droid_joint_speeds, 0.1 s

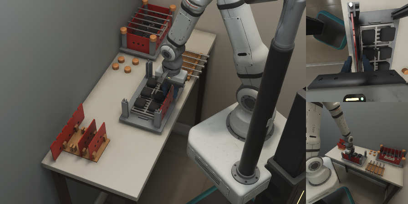R joints -20 21 141 1 18 -103, 370 113 92, 0 0 -100, 84 54 1, 31. Torso joints 545. Base. Camera -520 819 1271, 56 -39 -73, -57 -82 0

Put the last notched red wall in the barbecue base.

[0.00, 0.00, 0.00, 0.00, 0.00, 0.00, 0.71, 0.000, 0.000, 0.000, 0.00]
